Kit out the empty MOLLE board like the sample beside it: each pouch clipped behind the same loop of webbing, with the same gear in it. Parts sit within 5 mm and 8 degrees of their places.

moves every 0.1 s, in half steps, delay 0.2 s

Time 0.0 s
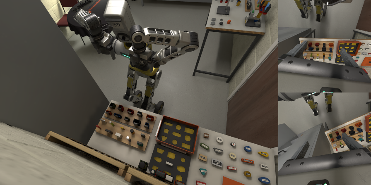C557 R431642408500600500584500446110e394611465 L486649384500600500584500446110e550624398

hold
R500496500 L500496500
R500484500e500484500 L500484500e500484500
R500470500e500466500 L500470500e500468500
R500458500e500458500 L500458500e500458500
R500448500e504458499 L500448500e496456501
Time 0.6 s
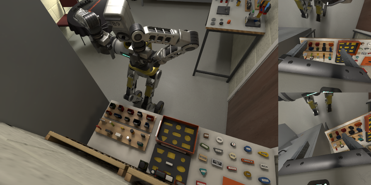C557 R431640408500600500584500446110e394609465 L486647384500600500584500446110e550623398

R500450500e503460497 L500450500e496456501
R500458500e500460500 L500458500e500460500
R500462500e498460501 L500464500e502460499
R500462500e500460500 L500462500e500460500
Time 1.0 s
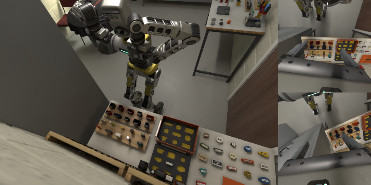C557 R431629408500600500584500446110e394600465 L486636384500600500584500446110e549613398

R500462500e500460500 L500460500e500460500
R500462500e500460500 L500460500e500460500
R500462500e500460500 L500462500e500460500
R500468500e498460501 L500468500e504464499
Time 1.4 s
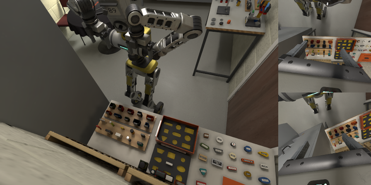C557 R431620408500600500584500446110e394591465 L486627384500600500584500446110e549604398

R500480500e496468501 L500482500e505472496
hold
hold
hold
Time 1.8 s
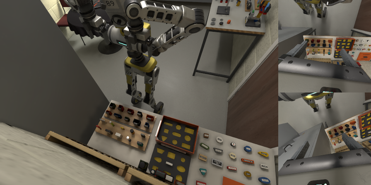C557 R431614408500600500584500446110e394583465 L486622384500600500584500446110e550597398

hold
hold
B498500503
B492500512
B482500525
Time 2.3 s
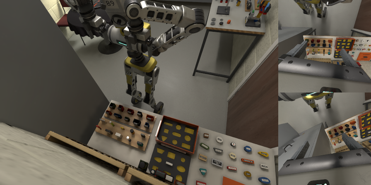C557 R431615408500600500584500446110e394583465 L486622384500600500584500446110e550596398

L504498505 B472499539
R506498504 B463498551
L504498505 B457498561
B453497567
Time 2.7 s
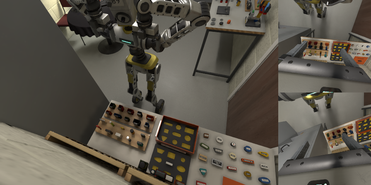C557 R442615413500600500589500454110e398583466 L498622394500600500589500454110e558596410

B450497571
B449497572
B451497570
B455497564
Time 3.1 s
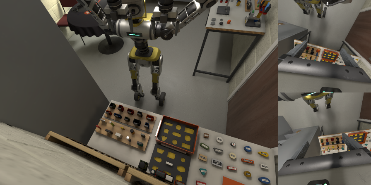C557 R464615428500600500596500473110e409583470 L523622421500600500596500473110e578597448

B460497557
B467498547
B476499535
B486500521
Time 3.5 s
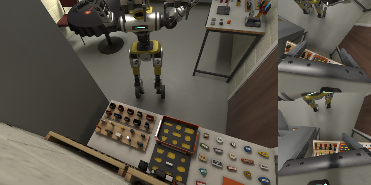C557 R480615445500600500600500492110e419583477 L540622450500600500600500492110e589597489

B495500508
L497500492 B505500505
B513500512
B521500522
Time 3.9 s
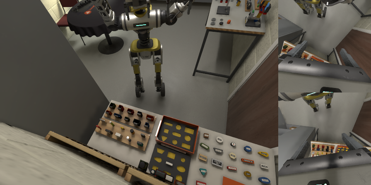C557 R484614450500600500600500498110e422583479 L543622459500600500600500498110e591597504

B529501530
L502502499 B536502538
B543502545
B549502551
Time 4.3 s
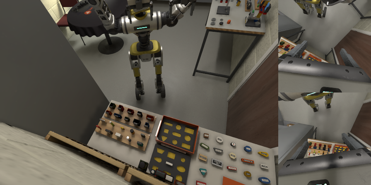C557 R490614440500600500600500505110e425583467 L548621452500600500600500505110e591596502

B555503557
B559503562
B563504566
B566504569
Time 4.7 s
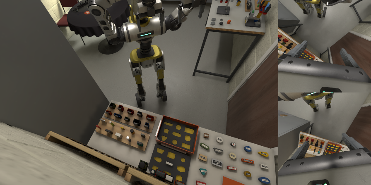C557 R504615419500600500598500522110e435583437 L559622441500600500598500522110e594597497

B568505571
B568505572
B568505572
B567504571
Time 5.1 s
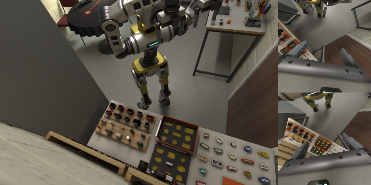C557 R528615396500600500591500542110e456583399 L577622429500600500591500542110e599597492

R501500502 L501500502 B566504568
B563504565
B558503561
B553503556
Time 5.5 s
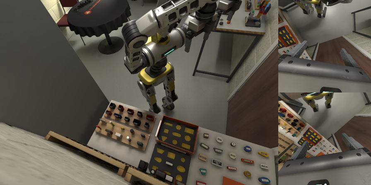C557 R556615378500600500579500561110e486583366 L597622422500600500579500561110e605597487

B548502550
B542502543
B534501536
L498498501 B527501529
